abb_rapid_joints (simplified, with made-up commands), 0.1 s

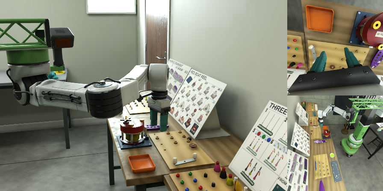R joints 62 92 -85 118 95 -93 45, 802 -95 131, -1 0 -100, -20 98 0, 59. Torso joints 316. Base. Camera 372 -1070 564, 34 90 -27, 94 -35 -1
MoveAbsJ [62.3,92.3,-85.2,118.0,94.7,-93.3,44.6], v10, fine, tool0;
g_MoveTo 58.7;
Set_torso [315.6];
Set_base [0.0,0.0,0.0];

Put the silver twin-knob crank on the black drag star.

MoveAbsJ [63.1,90.5,-87.9,110.1,91.2,-91.7,38.6], v400, fine, tool0;
Set_torso [314.7];
